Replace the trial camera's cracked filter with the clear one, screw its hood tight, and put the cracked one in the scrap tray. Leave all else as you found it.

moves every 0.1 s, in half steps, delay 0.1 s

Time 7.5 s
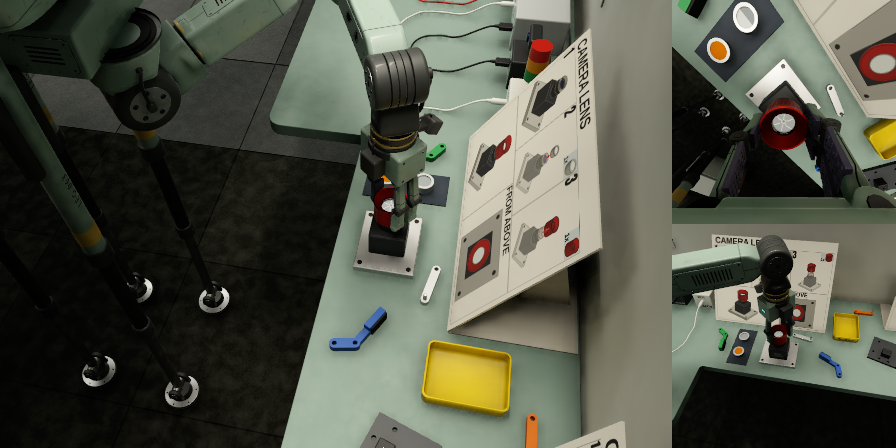C552 R512688404500600500576500435049e485635490

R500494500500392500500e498496500
R500494500500432500500
R500494500500474500500
hold
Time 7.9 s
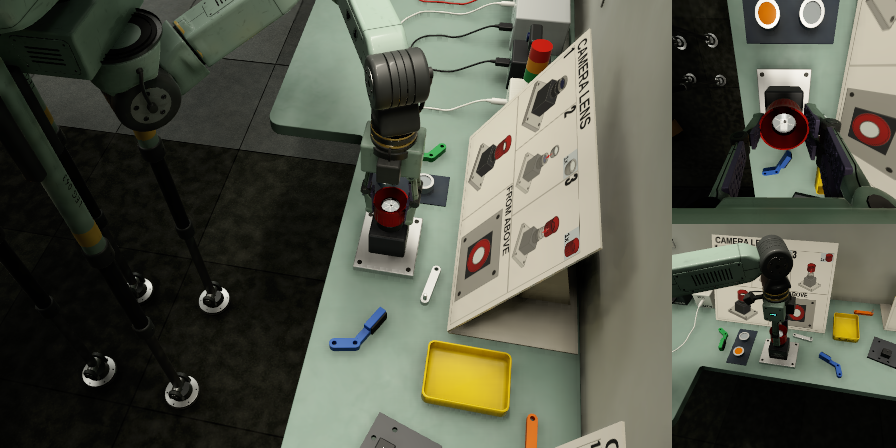C552 R512688404500600500598500481049e484634490

hold
R498494500500502500515
R498494500500510500511
R498496502500546500500
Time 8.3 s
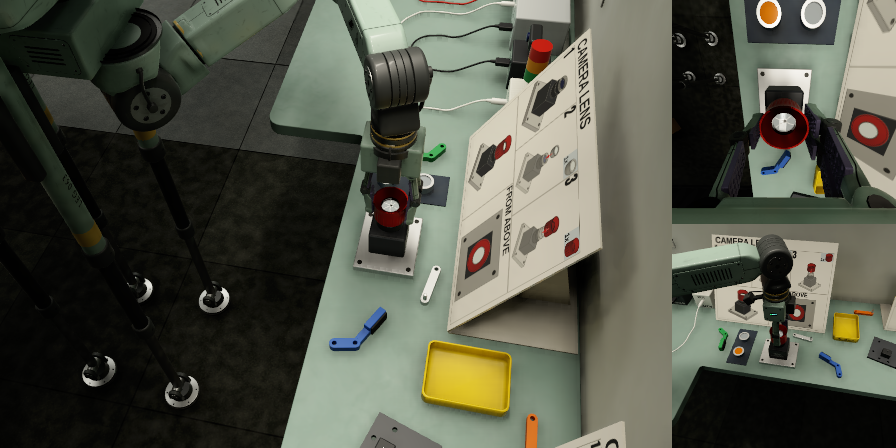C552 R512687404500600500598500479055e484634490

R500502502500586500500
R500504500500606500500e518544500
R500502500500610500500
R500502500500610500500
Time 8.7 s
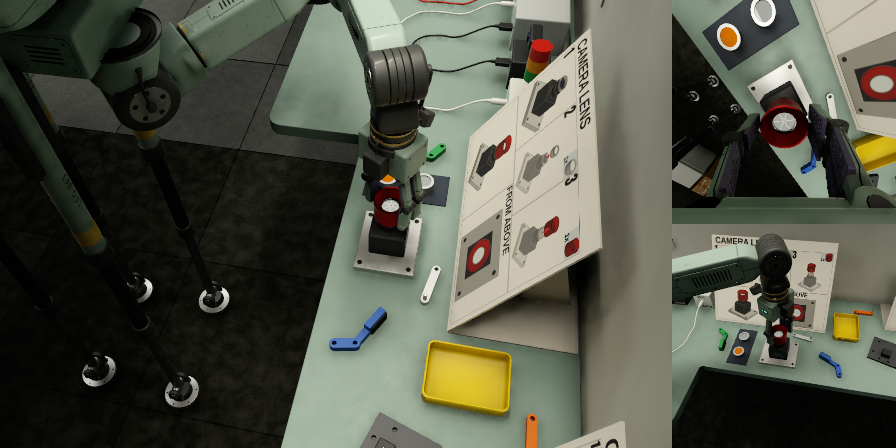C552 R512688404500600500561500421060e487641490

R500500500500610500500
R500500500500608500500e502502496
R500500500500608498500
R500500500500612498500e498494500
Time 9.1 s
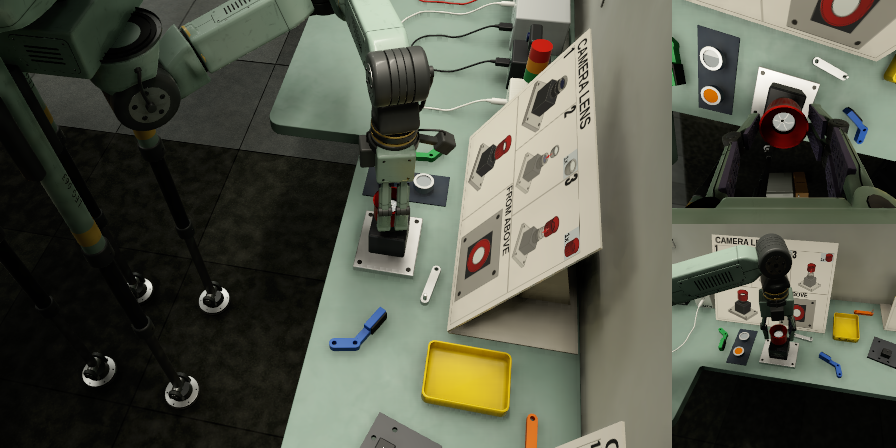C552 R512688404500600500485500401060e488644490

R500502500500610500500e498494500
R500502500500608500500
R500500500500610500500e500500500
R500500500500612500500e498496502
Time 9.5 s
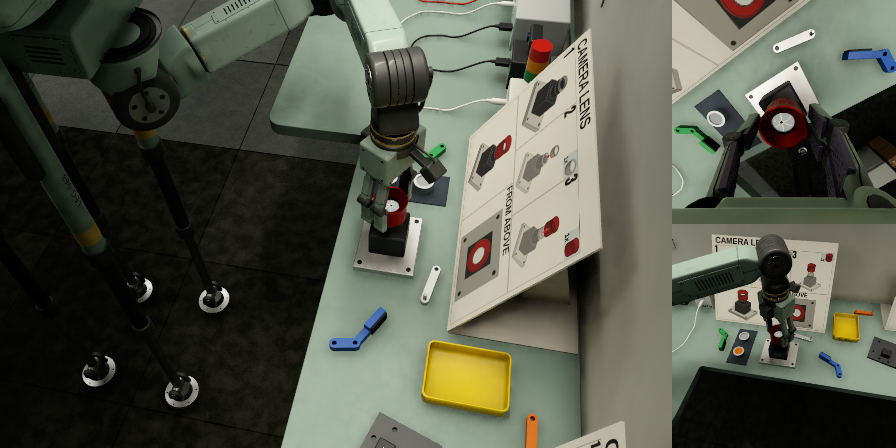C552 R512688404500600500418500443060e488644490

R500500500500608500500e500502502
R500500500498610500500e498496502
R500500500498610500500
R500500500500610498500e500498500
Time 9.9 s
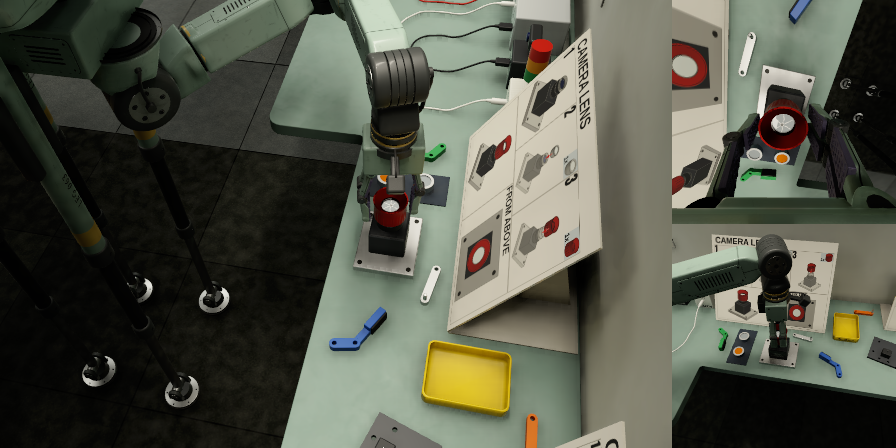C552 R512688404500600500400500509060e488644490

R500502500500612498500e498494500
R500500500500608500500
R500500500500608500500e500498498
R502500500500612500500e500498500
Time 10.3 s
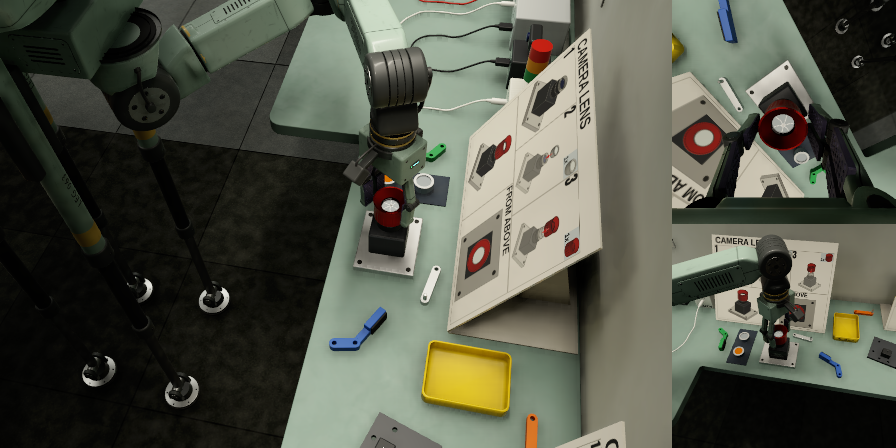C552 R512688404500600500447500585060e488644490

R500500500500610500500e500502502
R500500500500610500500e500498498
R500500500500602500479
R500500500500566500500
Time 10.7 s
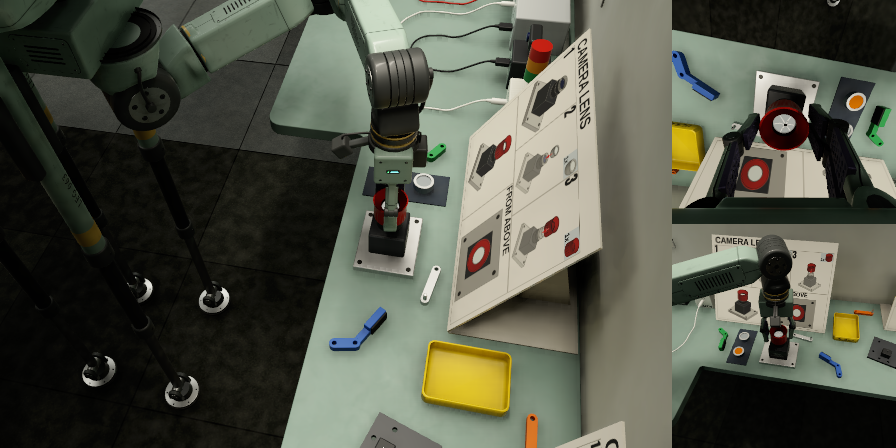C552 R512688404500600500522500598060e488644490

R500502500500520500500e500500500
R500500500500460500500
R498500500500412500500
R498498500500390500500
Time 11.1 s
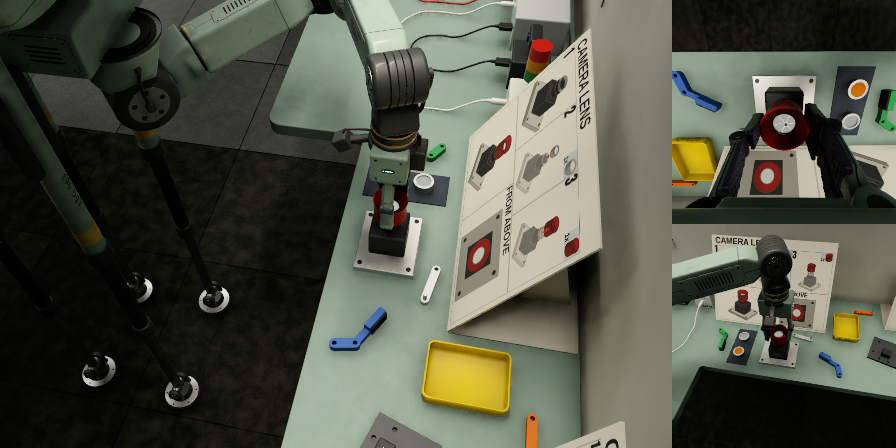C552 R512688404500600500502500600050e488642490

R500496500500386500500
R500496500500384500500
R498494500500384500500e490476500
R498494500500388500500e496490500
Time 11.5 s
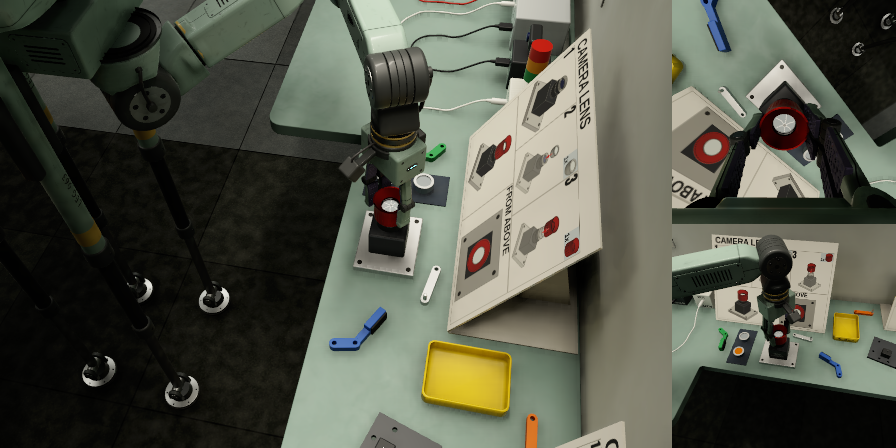C552 R512688404500600500435500576050e485636490

R498494500500386502500e496490500
R498494500500388502500e500498500
R498494500500388502500
R498494500500386502500e500500498
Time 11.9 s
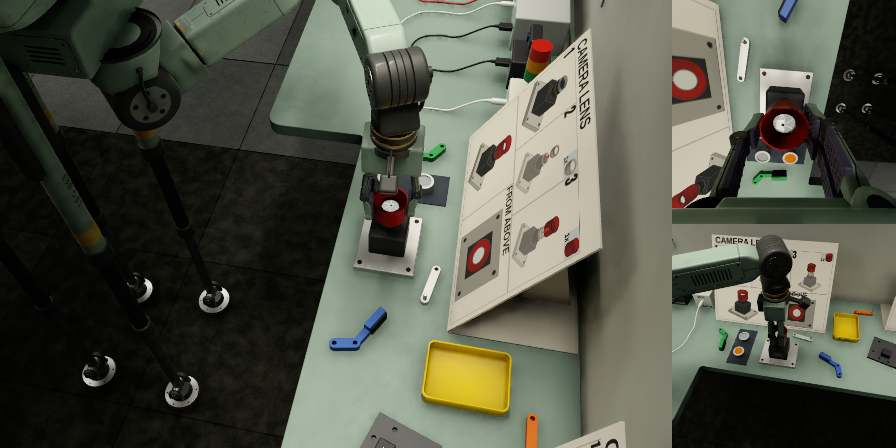C552 R512688404500600500400500502050e485635490

R498494500500388500500e500500498
R498494500500388502500e504508500
R498494500500386502500e500496498
R498494500500386502500e500498498
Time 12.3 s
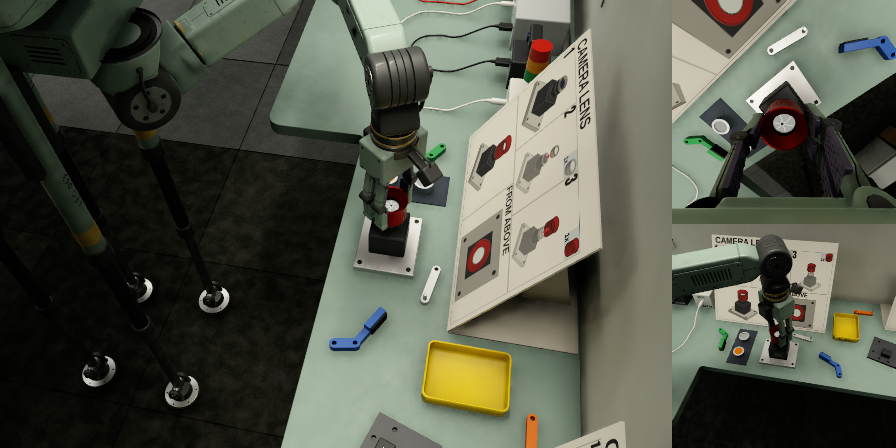C552 R512688404500600500439500421050e485635490

R498494500500386500500e498498500
R498494500500386500500e502504500
R498494500500386500500e500500500
R498494500500386500500e502502498
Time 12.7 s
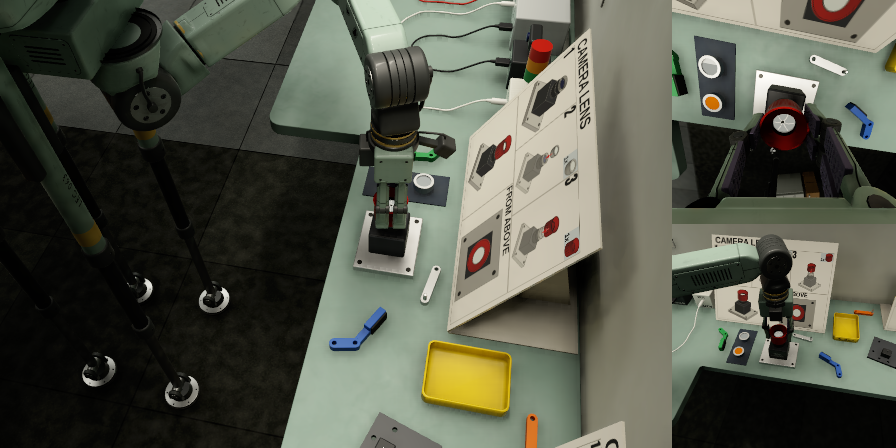C552 R512688404500600500507500400050e485635490

R498494500500388502500e500500498
R498494500500386502500e498492498
R498494500500386500500e500498498
R498494500500388500500
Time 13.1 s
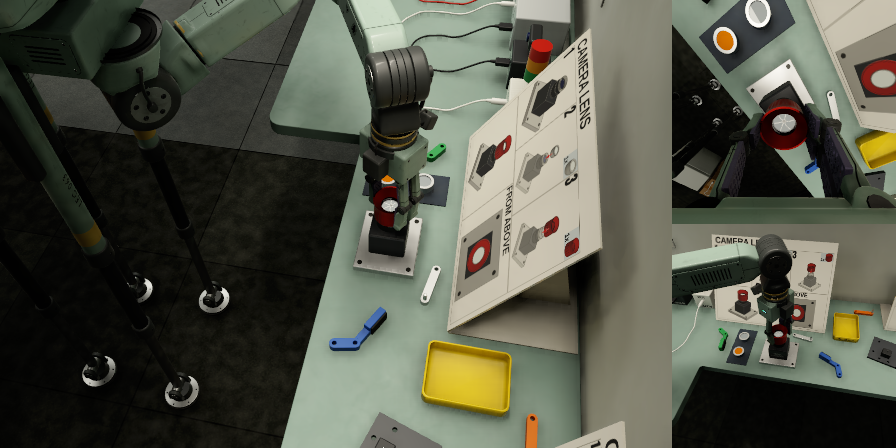C552 R512688404500600500584500446050e485635490

R500494500500394500500e490474496
R500494500500432500500
R500494500500476500500
hold
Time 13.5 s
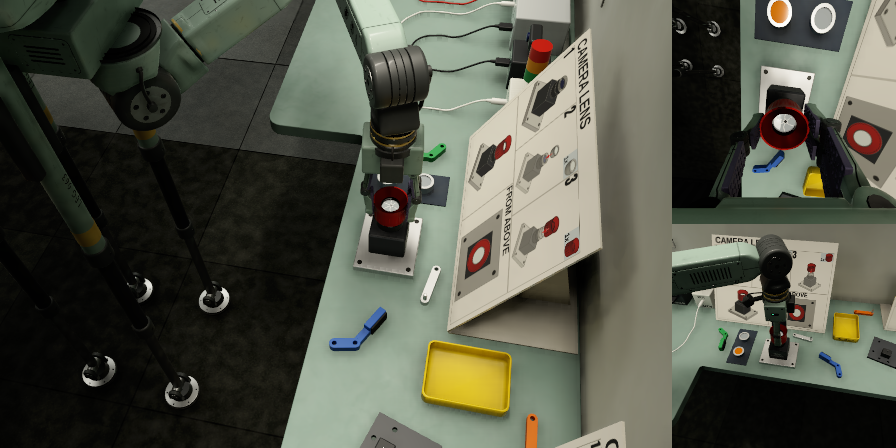C552 R512688404500600500600500494050e483631490

hold
R500494500500500500515
R500494500500508500511
R500498500500546500500
